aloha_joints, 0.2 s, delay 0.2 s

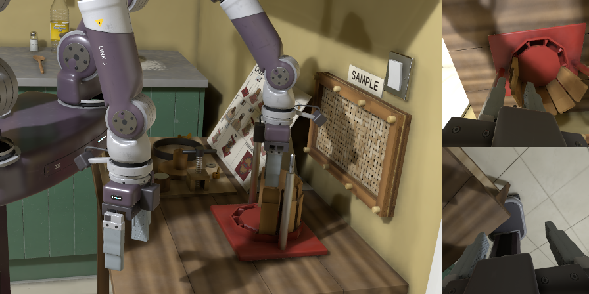R joints -7 2 46 116 0 16 7, 312 -159 142, 0 0 -100, 0 -100 0, 94. L joints 1 29 26 87 0 37 -168, 481 198 163, 0 0 -100, -22 98 0, 32. Torso joints 755. Base. Camera 653 -962 624, -23 92 -33, 96 26 7
[0.021, 0.503, 0.456, 1.526, 0.002, 0.652, -2.941, 0.34, -0.118, 0.028, 0.810, 2.031, -0.004, 0.274, 0.121, 1.00, 0.755, 0.000, 0.000, 0.000]

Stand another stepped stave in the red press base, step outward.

[0.189, 0.450, 0.412, 1.525, 0.004, 0.751, -2.938, 0.35, -0.118, 0.028, 0.810, 2.030, -0.004, 0.274, 0.121, 1.00, 0.755, 0.000, 0.000, -0.001]
